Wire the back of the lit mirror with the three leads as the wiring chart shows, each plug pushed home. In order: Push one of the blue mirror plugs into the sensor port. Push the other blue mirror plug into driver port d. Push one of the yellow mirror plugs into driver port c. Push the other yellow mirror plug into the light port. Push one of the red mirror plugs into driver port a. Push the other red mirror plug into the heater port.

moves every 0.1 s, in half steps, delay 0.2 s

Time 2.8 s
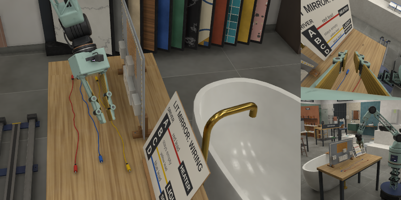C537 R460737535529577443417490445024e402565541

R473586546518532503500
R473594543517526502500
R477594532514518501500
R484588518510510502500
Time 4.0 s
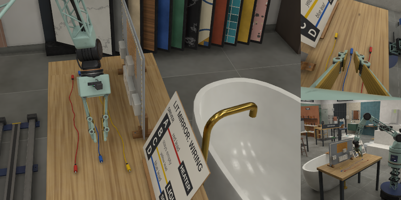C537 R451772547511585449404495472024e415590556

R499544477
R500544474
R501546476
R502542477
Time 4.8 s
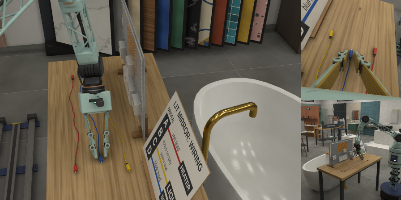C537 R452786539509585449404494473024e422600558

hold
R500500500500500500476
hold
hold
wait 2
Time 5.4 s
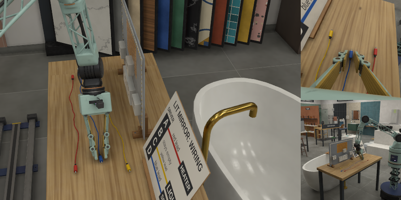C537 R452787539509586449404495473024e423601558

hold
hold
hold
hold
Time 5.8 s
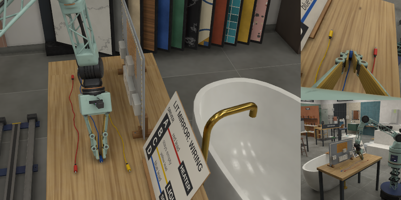C537 R452787539509586449404494473012e423601558

hold
R499486506
R497470513499498498500
R496452524500488497500
R499444530500476497500
R497448528499466498500
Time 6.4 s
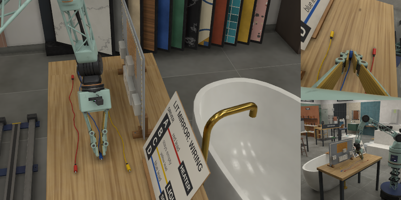C537 R451783541511586449404495471012e421598557

R499460527499462498500
R500470526497462497500
R502474527497462497500
R502478527499462498500
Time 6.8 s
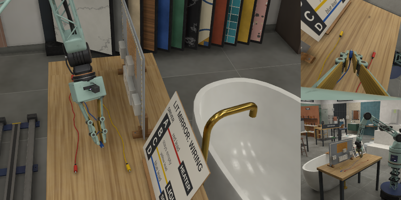C537 R451773547524586454414496449012e411588557

R503480529500462500500
R503482529500462500500
R504482530500460500500
R503482532500460500500
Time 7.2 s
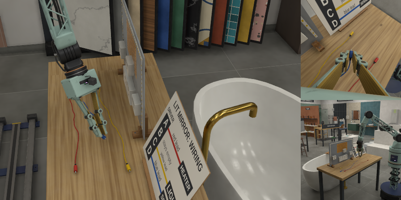C537 R452768552536585462432496427012e404583558

R504482533502462499500
R503484532500462500500
R503484532501462502500
R503482532501462502500
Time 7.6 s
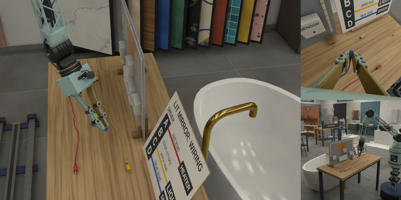C537 R453765559545585473455496411012e399579558

R505482532501460502500
R504484533500460503500
R507482533500462503500
R512482537500462500500
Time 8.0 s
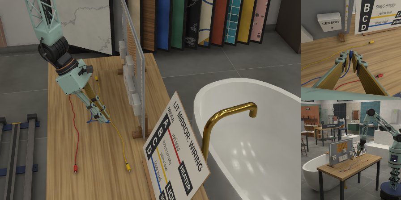C537 R453761566550585486482494402012e397574555

R519482536500462500500
R536484535503468500500
R551486531503474500500
R549492522
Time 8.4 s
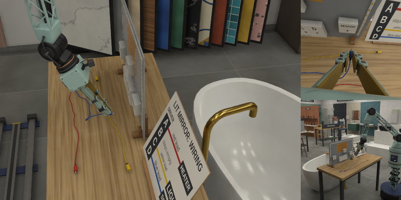C537 R456758573552586499510493401012e397571552

R536496512
R519498505
hold
R503498500502498499500
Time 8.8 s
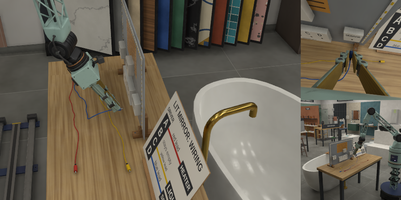C537 R465756577551586504518494402012e402570547

hold
R500500500
R500500500
R510500502
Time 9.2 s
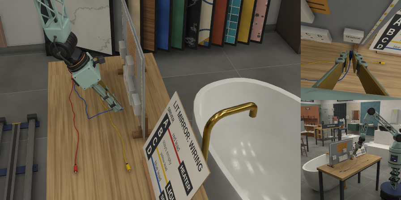C537 R466756577551586505519495402012e402570547

R519500505
R526500507
R526498507
R525498508502500499500
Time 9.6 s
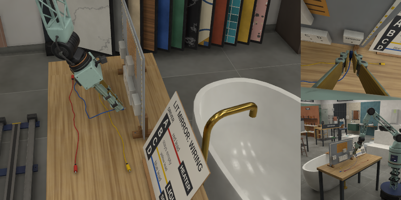C537 R468756578551586505519494402012e403571547

R524500507
R521500506
R517500504
R513500503
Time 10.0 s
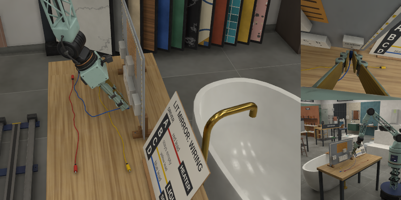C537 R473756579551586505519495402012e406572546

R513500503
R515498503
R517500504
R518500503
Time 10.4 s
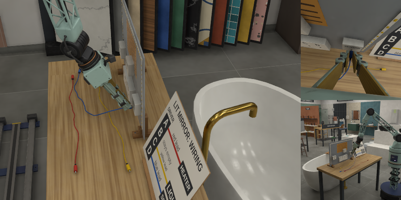C537 R476756580551586505519495402012e407572545

R519500505
hold
R510498502
R504498502
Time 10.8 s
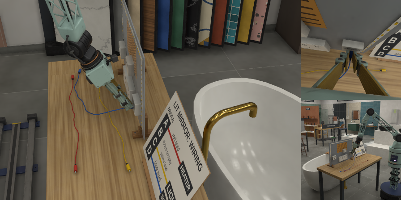C537 R477756580550587505519495402012e409572544

R497498500
R497498500
R497498500
hold
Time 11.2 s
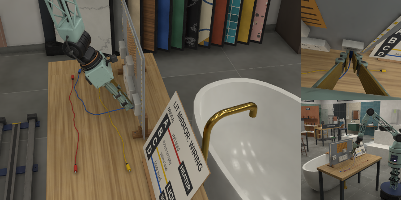C537 R477756580552586506519495402012e408572545

hold
R500498500
R503498500500500500523
hold
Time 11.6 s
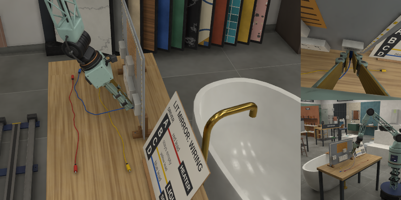C537 R477756580552585506519495402012e408573545

hold
hold
hold
hold
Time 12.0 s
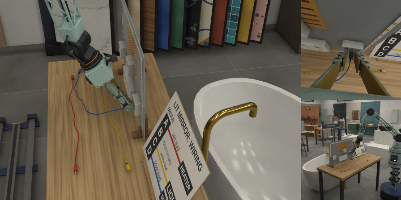C537 R477756580551586505518495402032e408572545

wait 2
R490490500
R475478505
R450464521498496501500
R432462543495490504500
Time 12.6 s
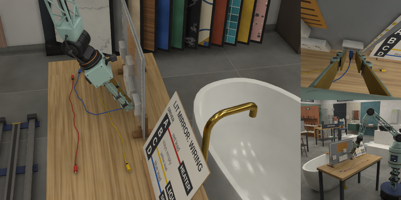C537 R476755580552586505518495402036e408572545

R424476565494484505500
R425494582494476508500
R431512593492468509500
R438516595493464511500
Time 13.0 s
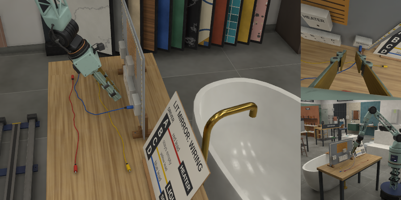C537 R462748590549587507527493404036e397566546

R443520591496462514500
R449520586499460514500
R452520583501458514500
R454518582503460513500
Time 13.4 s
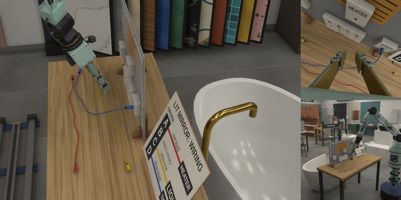C537 R449752609540590513551490414036e390568553

R460516577506462511500
R462514570508464509500
R464514566509466511500
R465512565510466510500
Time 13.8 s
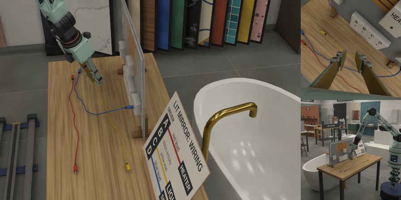C537 R440756625529593523573494431036e389572558

R467510566511466507500
R468510565512468505500
R467510564512470505500
R466510569515468503500
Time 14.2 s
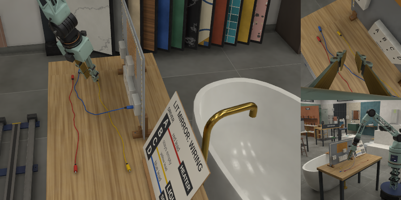C537 R432760638519593533587500450036e390576561

R460514580518464500500
R454520589522462498500
R451524595520462496500
R449526596520466496500
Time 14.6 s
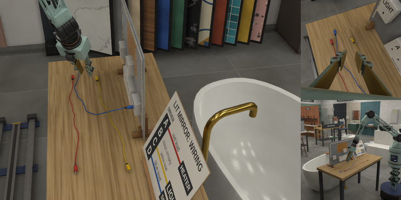C537 R423763653509589544596504472036e390582566

R450530600521472493500
R455538594518480493500
R466540582515488496500
R478538562510494497500
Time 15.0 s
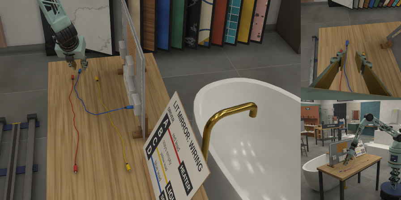C537 R413769672502584555600502494036e388592575

R489532540
R497518521
R502508509
hold
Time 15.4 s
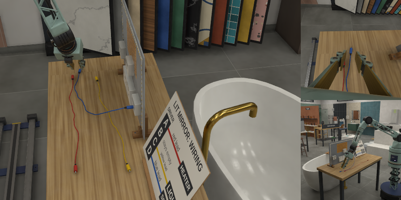C537 R408776684501581558600500498036e385603582

hold
hold
R501510507
R500520516
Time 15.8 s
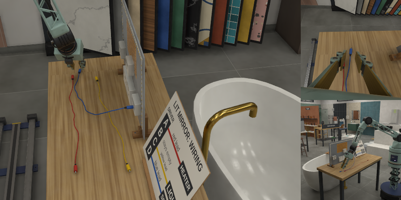C537 R409777684501581559600500498036e386604583

R499530521
R501530523
R501530523
R501528520
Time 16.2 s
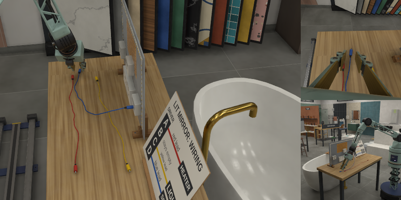C537 R409781688501581559600500498036e386608585

R500522516
R502512512
hold
R501502502
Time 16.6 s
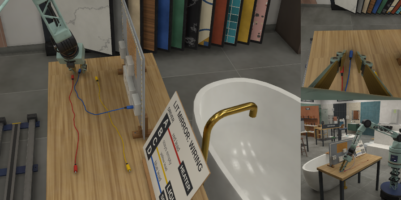C537 R409786691501581559600500498036e386615588

R500500500
R500500500500502500464
hold
hold
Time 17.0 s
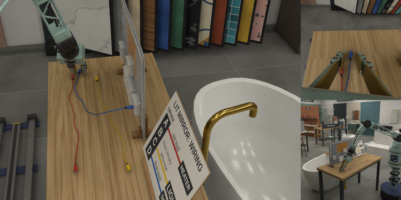C537 R409787692501581559600500498036e386616588

hold
hold
hold
hold
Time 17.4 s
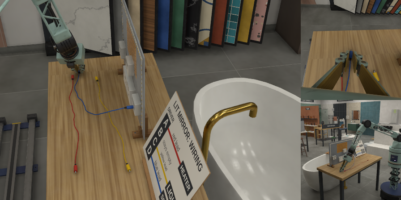C537 R409787692502581559600500497013e385616588

hold
R499488493
R502472483498500501500
R509450461495504504500
R519440441491508508500
R527446426485518510500
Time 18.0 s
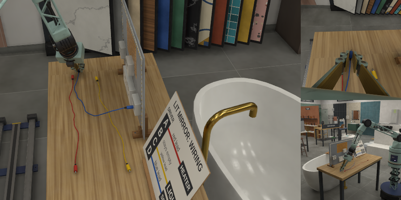C537 R409783689502581559600500497012e385613587

R532460422481526508500
R534476425479532507500
R537484431481534502500
R535494435482534500500
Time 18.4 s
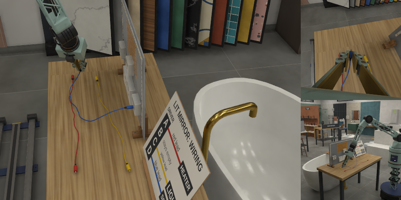C537 R415773675505585552598505482012e387599579

R531496441483534498500
R526496447485532497500
R523498455489528496500
R521500457491528495500
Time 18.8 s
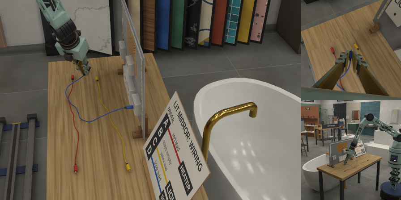C537 R422770662515590540591504459012e386592575

R527496454494532492500
R533496449495536488500
R533498434494540487500
R540490441500540484500
